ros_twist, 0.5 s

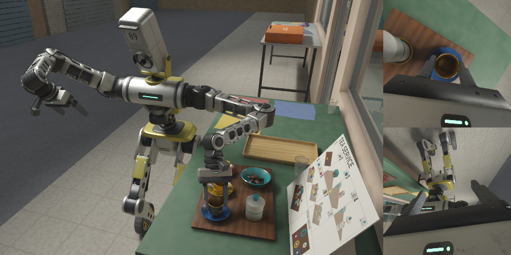R 369 -217 265, -57 17 -81, -10 -98 -14, 110. L 492 400 65, 46 19 -87, 38 -92 0, 53. Base. Camera 1271 555 755, -85 -26 -45, -30 95 0

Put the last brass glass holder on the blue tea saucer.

right_twist: {linear: {x: 0.000, y: 0.000, z: 0.000}, angular: {x: 0.00, y: 0.00, z: 0.00}}
right_gripper: {position: 0.110}
left_twist: {linear: {x: -0.002, y: 0.000, z: -0.010}, angular: {x: 0.00, y: 0.00, z: 0.00}}
left_gripper: {position: 0.049}
cmd_vel: {linear: {x: 0.000, y: 0.000}, angular: {z: 0.000}}
